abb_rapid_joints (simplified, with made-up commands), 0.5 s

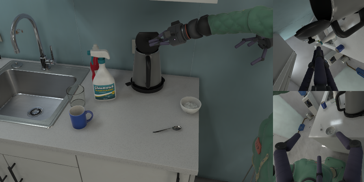R joints 59 -49 25 139 60 72 56, 289 -240 282, 75 52 -41, 55 -83 -7, 102. L joints -44 41 18 70 -93 41 8, 678 -229 294, 89 -11 -44, -44 3 -90, 2. Torso joints 242. Camera 527 748 772, 18 -78 -60, -98 -22 -1
T_ROB_R: MoveAbsJ [59.0,-49.2,25.2,139.3,60.1,71.5,55.6], v10, fine, tool0;
T_ROB_R: g_MoveTo 101.9;
T_ROB_L: MoveAbsJ [-43.9,40.9,17.9,69.8,-92.5,40.6,8.0], v10, fine, tool0;
T_ROB_L: g_MoveTo 2.0;
Set_torso [242.1];

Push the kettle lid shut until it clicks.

T_ROB_R: g_MoveTo 102.0;
T_ROB_L: MoveAbsJ [-46.8,57.1,9.5,53.8,-82.6,42.1,-5.5], v150, fine, tool0;
T_ROB_L: g_MoveTo 0.0;
